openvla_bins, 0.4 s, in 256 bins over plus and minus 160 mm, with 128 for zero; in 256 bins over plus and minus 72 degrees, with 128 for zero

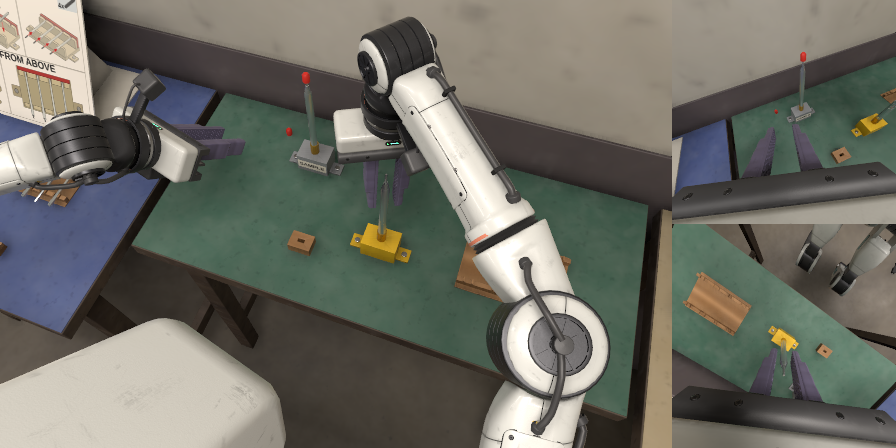R 69 -40 732, 4 49 87, -99 10 -1, 26. L -170 -129 792, 44 -17 88, 81 50 -31, 32. Camera 797, -4 -48 -87

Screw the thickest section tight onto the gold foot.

128 128 128 128 128 128 43 128 128 128 128 128 128 64
